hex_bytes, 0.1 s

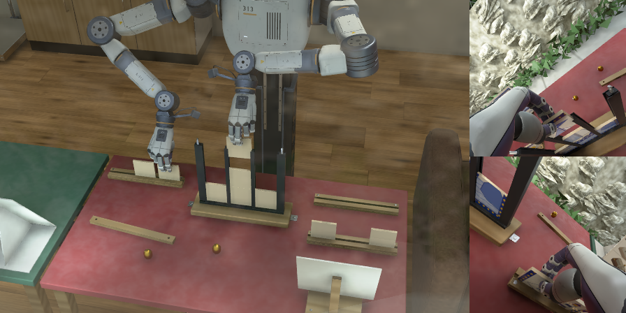R -273 1344 1567, -1 100 0, -22 -1 -97, 3, tips 15 37 124, 24 55 126, 6 55 126, -10 42 56, -22 42 51. L -28 1121 1423, 2 100 -4, 21 3 98, 3, tips 15 -39 125, 24 -57 125, 7 -57 125, -10 -43 56, -22 -41 51. Base. Camera 1419, -2 64 77, 100 4 0

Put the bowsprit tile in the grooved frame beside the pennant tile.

800800800800800800FFF8008008008008008008008008008008008008008008007FF800892800800800FFF800800800800800800800800800800800800800800800800800800
